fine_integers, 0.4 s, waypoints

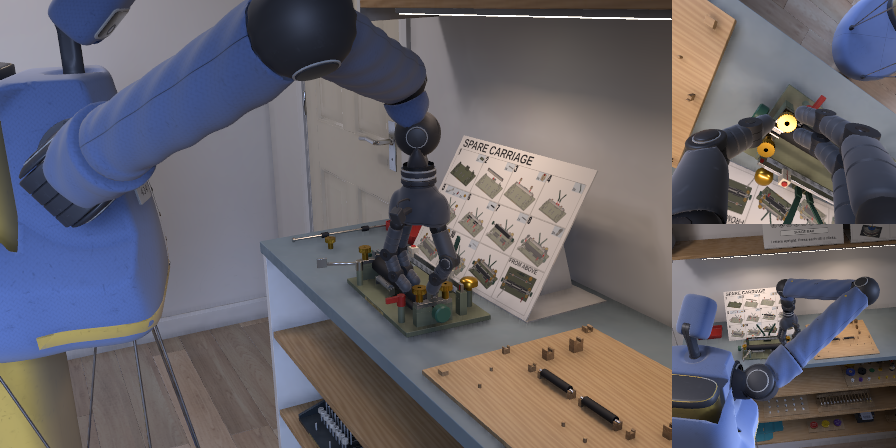R 637 -267 99, 1 0 -100, -68 73 -1, 24, tips 0 -24 177, 15 23 178, -15 23 178. Base. Camera 323 -1454 597, 13 94 -30, 99 -15 -5
63658,-26703,9935,-11416,29190,-41,2448,0,-2408,17663,1517,2279,17769,-1517,2301,17826,0,0,0

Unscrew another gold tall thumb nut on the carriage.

63497,-26798,9916,687,31389,15,2408,0,-2418,17660,1517,2289,17763,-1517,2288,17831,1,0,0
